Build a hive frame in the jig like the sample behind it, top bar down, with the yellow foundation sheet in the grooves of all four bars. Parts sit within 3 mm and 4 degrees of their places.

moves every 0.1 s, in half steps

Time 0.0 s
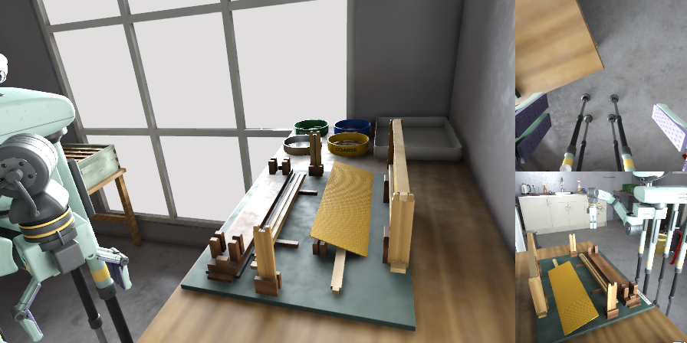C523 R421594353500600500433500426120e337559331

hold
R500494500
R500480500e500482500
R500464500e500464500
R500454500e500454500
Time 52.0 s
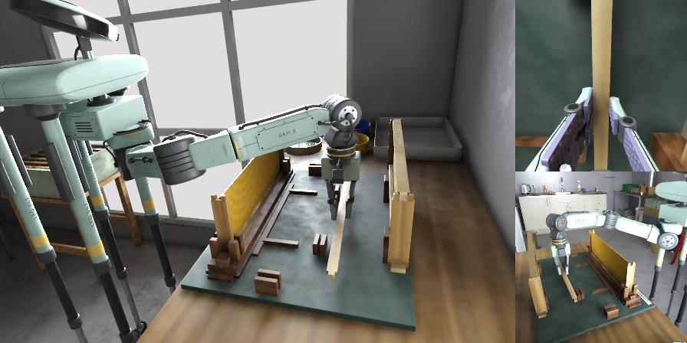C523 R539607434501600500595499470019e451563424

R441422533e455454484
R430424539e448450485
R423424543500502503500
R423426543
R423424543501502501500e451458494
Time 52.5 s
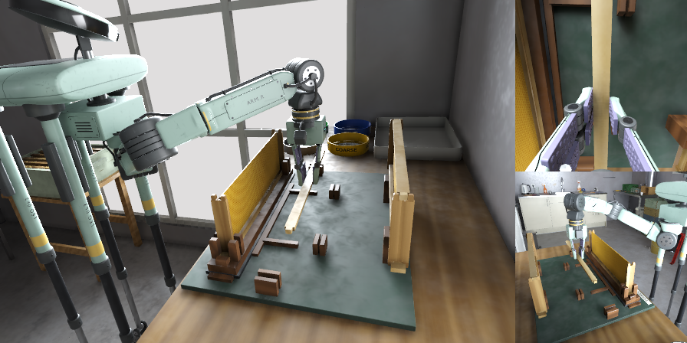C523 R522589444501600499595499469019e438551420

R423424543e451456496
R423424543e452456501
R420428546e453460502
R415450543501502501500e446472498
R409472540e440482490
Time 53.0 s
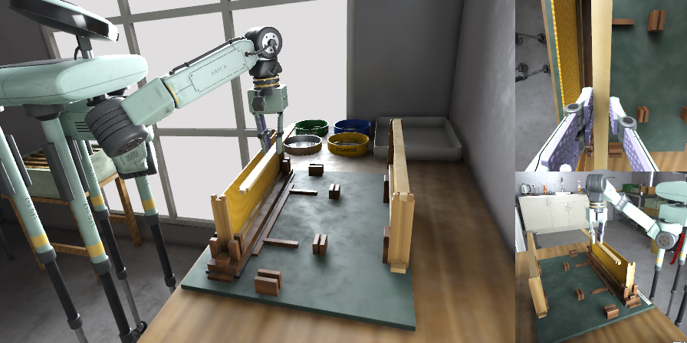C523 R500571456501600499595499467019e424541420

R418492532e445494488
R440504523e459502488
R468508510
R490504504
hold
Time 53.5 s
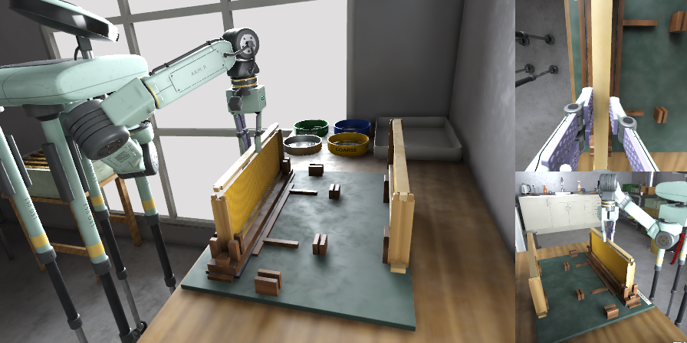C523 R489571460501600500595499467019e415540418

hold
R500508500
R500516500
R500518500
R500518500
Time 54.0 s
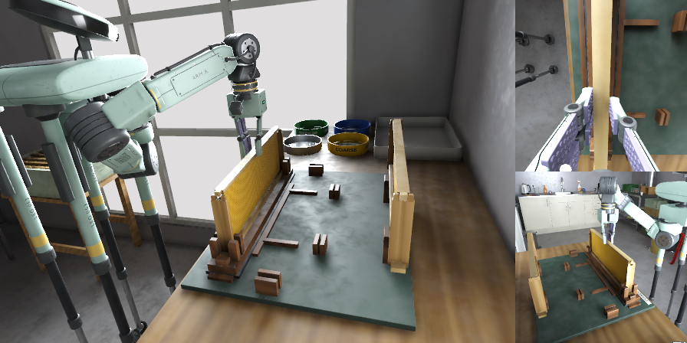C523 R489574460500600500595500467019e415542417

R500516500
R500514500
R500510500
hold
hold
R500508500499500501519
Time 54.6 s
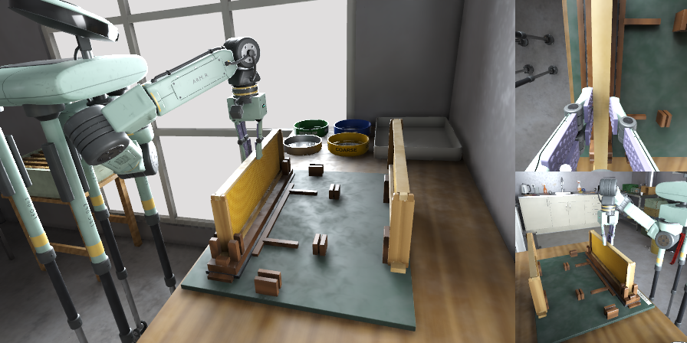C523 R489576460501600500595499467019e415543416

hold
R500504500500500500500
R500498500
hold
hold
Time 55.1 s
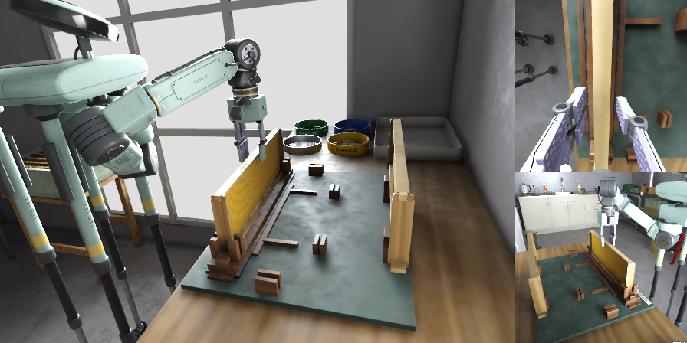C523 R489577460500600500594500467038e415543416

R500488500e498490504
R500468500e501480510
R494448503499500496540e492476512
R484440506496500490540e480476510
R468448510494500481540e457482504
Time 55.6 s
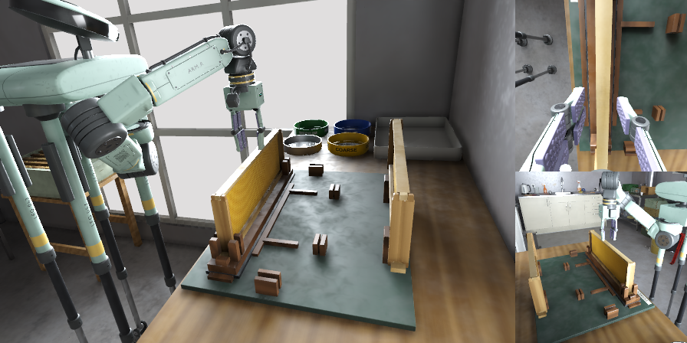C523 R488568461504600499594496467044e413539418

R456466514491500473536e438494495
R447478516490500468500e433512486
R445482517489500467500e440524482
R454486515491500473500e451522488
R465488513492500480500
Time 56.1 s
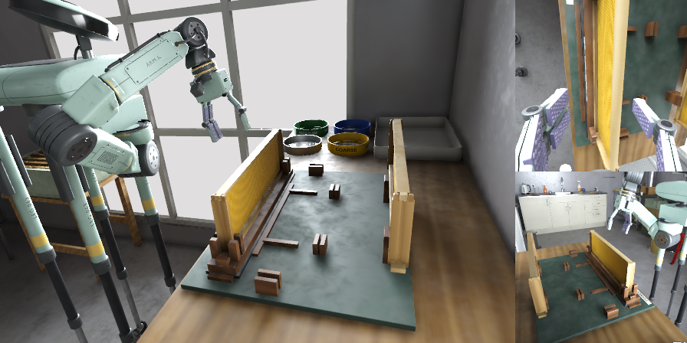C523 R475561465530595490590468469080e397541415

R478492509496500487500
hold
hold
hold
hold
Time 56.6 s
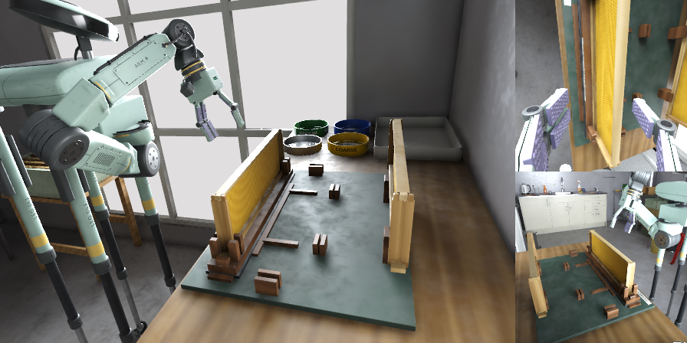C523 R472560466536593488588462469080e394543415

hold
hold
hold
hold
hold
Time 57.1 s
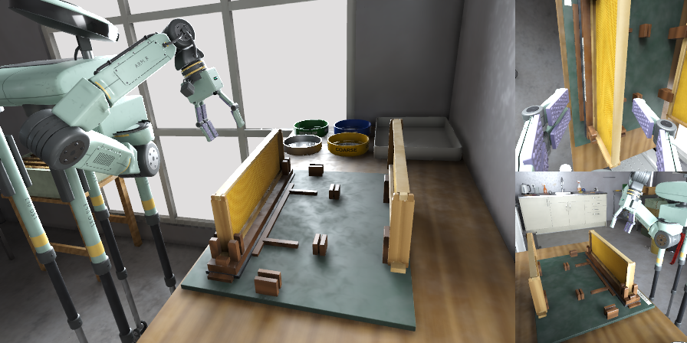C523 R472560466535593488588463469080e394542415

hold
hold
hold
hold
hold
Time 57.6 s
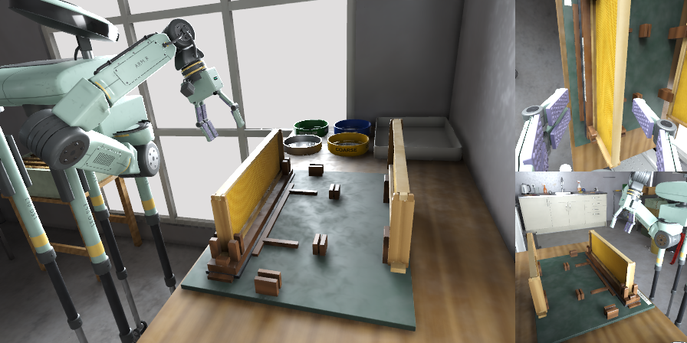C523 R472560466535593488588463469080e394542415

done
